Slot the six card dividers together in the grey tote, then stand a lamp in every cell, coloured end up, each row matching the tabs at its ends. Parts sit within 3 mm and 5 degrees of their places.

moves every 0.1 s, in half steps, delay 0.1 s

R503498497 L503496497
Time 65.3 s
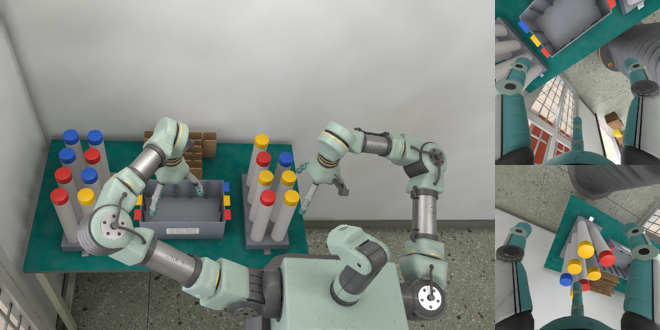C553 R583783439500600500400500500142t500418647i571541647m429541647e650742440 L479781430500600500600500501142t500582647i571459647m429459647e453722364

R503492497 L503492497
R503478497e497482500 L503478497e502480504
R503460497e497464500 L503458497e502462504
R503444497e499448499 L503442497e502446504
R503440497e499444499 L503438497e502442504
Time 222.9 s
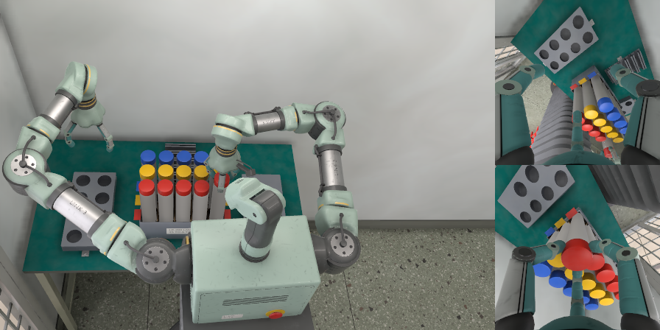C553 R515798452500600500410500456041t500471646i524514646m475514646e583740467 L417784475500600500506500600110t500563647i554469647m446468647e399738408

R503540497
R501524496
R501514499
R501508499
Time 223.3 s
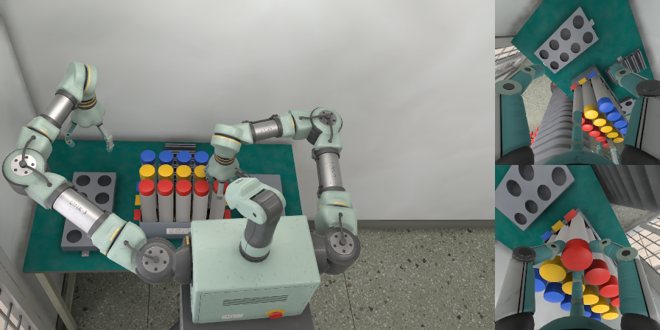C553 R515806452500600500410500456041t500471646i524514646m475514646e583746468 L417784475500600500506500600110t500563647i554469647m446468647e399738407

hold
hold
R503498497
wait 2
Rt500510497i488492495m513492495
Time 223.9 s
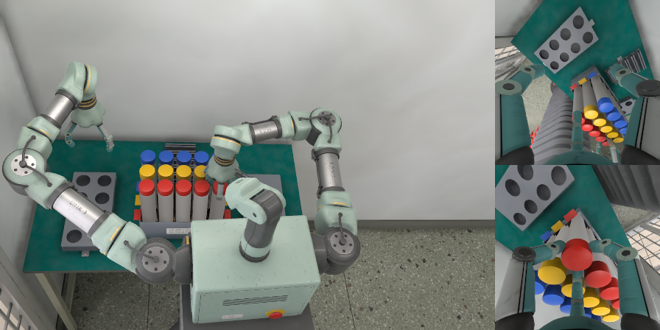C553 R515807452500600500410500456041t500471646i524514646m475514646e583747468 L417784475500600500506500600110t500563647i554469647m446468647e399738407

Rt500499500i499500500m501500500
Rt500499500i501501500m499501500
Rt500498500i502501500m498501500
Rt500498500i502501500m498501500
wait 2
Ri502501500m499501500
Rt500499500m498501500
R503496497i502501500
R503488497
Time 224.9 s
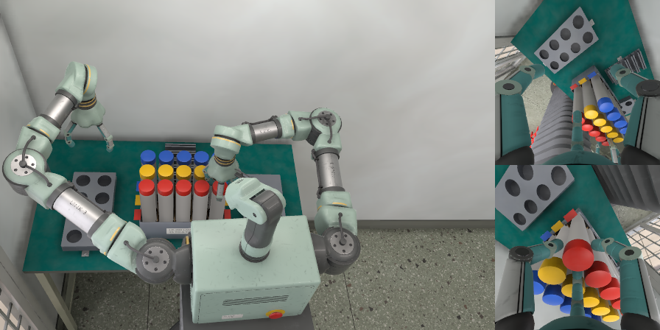C553 R515807452500600500410500456050t500467646i528516646m471516646e583747468 L417784475500600500506500600110t500563647i554469647m446468647e399738408

R503472497
R507450501
R513430506
R532426524t500491500i508505500m492505500
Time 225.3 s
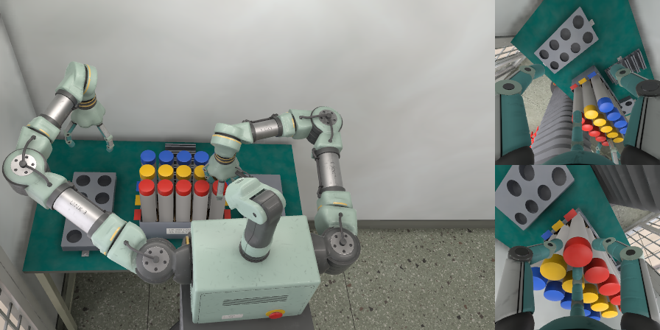C553 R515803452500600500410500456052t500466646i529517646m470517646e583745468 L417784475500600500506500600110t500563647i554469647m446468647e399738408

R561438549t500482500i515509500m485509500
R592452575t500476500i521512500m479512500
R615460593t500479500i519511500m482511500
R624464601m488507500
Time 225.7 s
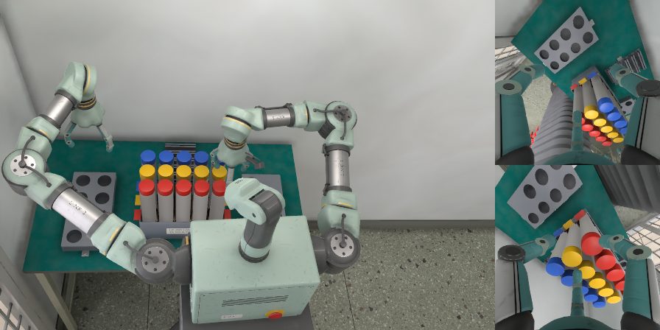C553 R523793459500600500410500456083t500449647i542525647m457525647e593737466 L417784475500600500506500600110t500563647i554469647m446468647e399738408

R624464601
R611468589
R589472572 L501498496
R563480549
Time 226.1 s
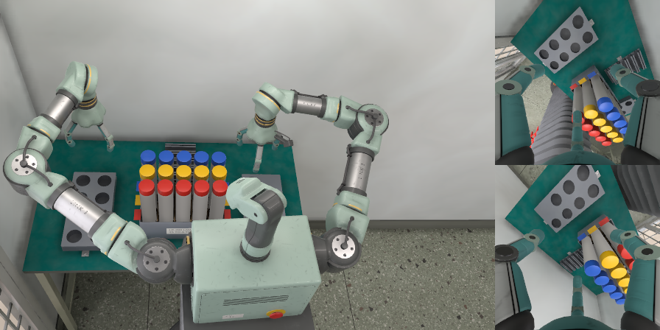C553 R543787476499600500410499456110t500437646i554531646m446531647e612733461 L418784475500600500506500600110t500563647i554469647m446468647e399738407

R540486530
R523492516
hold
hold
